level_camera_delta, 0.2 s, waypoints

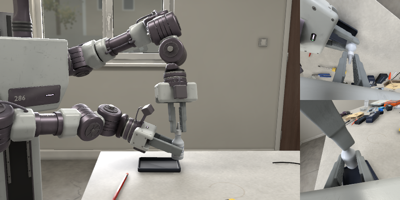R 91 264 758, 93 34 -13, -14 0 -99, 31. L 80 215 756, 6 96 -26, 97 0 25, 17. Camera 311, 0 16 99, 100 -1 0

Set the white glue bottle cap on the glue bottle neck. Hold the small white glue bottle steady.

R500499500500500500494 L500501500500513500483
